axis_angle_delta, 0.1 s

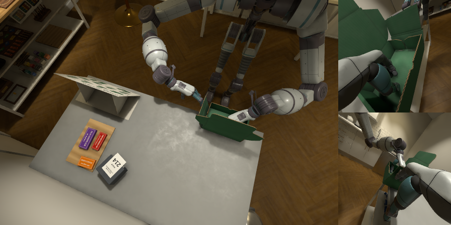R 596 -202 929, 7 38 -92, 15 91 39, 119, tips 21 -13 152, 30 126 155, 6 130 154. L 645 69 873, 0 0 -100, -70 71 0, 25, tips 20 -34 152, 29 -78 154, 6 -82 154. Base. Camera 1076 -120 1893, -34 -18 -93, -36 93 -5

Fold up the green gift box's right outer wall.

right position: 1.4 1.5 1.0; rotation: 0.30 0.03 0.95 3.2; gripper: 10.4; thumb: 0.0 0.9 0.1; index: 0.0 -0.9 -0.1; middle: 0.0 -1.0 0.0
left position: 0.1 0.0 -1.0; rotation: -0.34 -0.33 -0.88 0.2; thumb: 0.1 -0.2 0.0; index: 0.0 -0.3 0.1; middle: 0.0 0.0 0.0
base: 0.0 0.0 0.0
